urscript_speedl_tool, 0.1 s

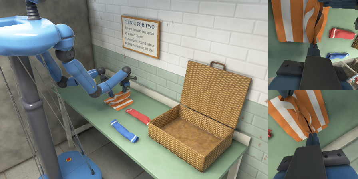R -110 851 1589, -14 95 29, -43 -32 84, 3. L -211 850 1504, 33 92 -21, 62 -38 -68, 2. Base. Camera 1772, -1 47 88, 100 3 0

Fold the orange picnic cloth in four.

speedl(in_tool([-0.014, -0.073, 0.052, 0.11, 0.10, -0.02]), a=5) # right
rq_move(244) # right
speedl(in_tool([-0.007, 0.024, 0.091, 0.04, 0.01, 0.01]), a=5) # left
rq_move(247) # left
set_base([0.000, 0.000, 0.00])
